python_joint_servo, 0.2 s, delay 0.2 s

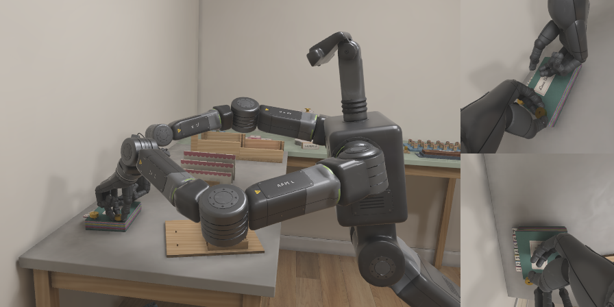R joints 110 4 -113 51 -58 46 -18, 720 74 67, 54 78 -32, -19 -26 -95, 13, tips 15 33 124, 23 61 125, 7 61 125, -10 40 66, -21 39 60. L joints 86 33 -63 77 65 -69 13, 668 158 44, 0 0 -100, -89 45 0, 12, tips 20 -33 124, 25 -62 126, 5 -59 124, -10 -40 63, -21 -39 57. Torso joints 166. Base. Camera 213 1142 477, 15 -96 -23, -99 -17 4
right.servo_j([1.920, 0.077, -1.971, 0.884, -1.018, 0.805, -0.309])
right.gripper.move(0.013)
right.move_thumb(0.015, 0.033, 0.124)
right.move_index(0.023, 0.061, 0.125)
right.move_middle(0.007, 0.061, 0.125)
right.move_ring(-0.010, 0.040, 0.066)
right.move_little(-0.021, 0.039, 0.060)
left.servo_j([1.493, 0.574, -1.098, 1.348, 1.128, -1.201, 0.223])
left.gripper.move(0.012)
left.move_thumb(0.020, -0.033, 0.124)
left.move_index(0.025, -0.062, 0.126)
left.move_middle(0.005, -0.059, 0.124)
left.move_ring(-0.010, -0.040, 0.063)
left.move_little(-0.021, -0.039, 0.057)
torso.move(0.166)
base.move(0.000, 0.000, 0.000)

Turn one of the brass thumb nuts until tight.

right.servo_j([1.901, 0.090, -1.977, 0.905, -1.031, 0.765, -0.314])
right.gripper.move(0.021)
right.move_thumb(0.015, 0.032, 0.124)
right.move_middle(0.008, 0.077, 0.128)
right.move_ring(-0.010, 0.040, 0.065)
right.move_little(-0.021, 0.039, 0.059)
left.servo_j([1.498, 0.528, -1.032, 1.156, 1.420, -1.229, -0.386])
left.gripper.move(0.000)
left.move_thumb(0.018, -0.069, 0.105)
left.move_index(0.020, -0.038, 0.115)
left.move_middle(0.005, -0.044, 0.116)
left.move_ring(-0.010, -0.040, 0.059)
left.move_little(-0.021, -0.040, 0.054)
torso.move(0.165)
